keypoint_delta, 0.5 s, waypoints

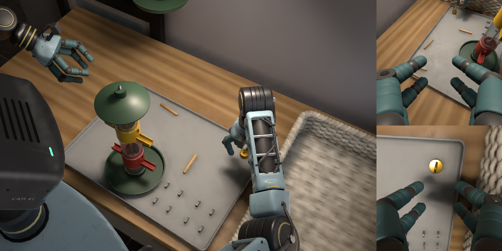R 165 889 561, 2 100 3, 87 0 -50, 43, tips 19 -29 132, 19 30 132, -19 30 132, -19 -30 132. L -269 751 730, 78 62 -8, -10 0 -100, 34, tips 19 26 131, 19 -25 131, -19 -26 131, -19 26 131. Base. Camera 970, 1 81 59, 100 -1 0

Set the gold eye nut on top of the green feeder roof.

R502511506503499488485500495t500502500i500497500m500497500r500503500 L500500500501500504500500495t500500500i500500500m500500500r500500500 B500500500
